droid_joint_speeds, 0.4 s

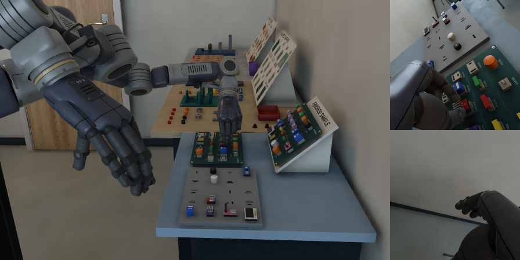R joints -46 100 52 127 -88 -97 -62, 369 -291 1099, 0 0 -100, 94 -34 0, 96, tips 15 -12 123, 21 106 124, 4 106 125, -13 107 122, -28 104 102. L joints 57 66 -63 45 95 -99 -101, 497 399 844, 0 -7 -100, -7 99 -7, 1, tips 15 -36 124, 16 -59 125, 7 -45 63, -10 -42 56, -22 -41 51. Torso joints 542. Base. Camera 546 -759 1355, -11 92 -38, 99 11 -3

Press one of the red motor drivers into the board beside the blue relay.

[0.00, 0.00, 0.00, 0.00, 0.00, 0.00, 0.01, 0.00, 0.000, 0.000, 0.000, 0.000, 0.000, 0.000, 0.000, 0.000, 0.000, 0.000, 0.000, 0.000, 0.000, 0.000, 0.000, -0.02, -0.04, 0.00, -0.06, -0.02, 0.03, -0.06, 1.00, 0.002, -0.011, -0.004, 0.003, 0.013, -0.005, 0.000, 0.000, 0.000, 0.000, 0.000, 0.000, -0.001, -0.002, 0.000, 0.000, 0.000, 0.000, 0.000]
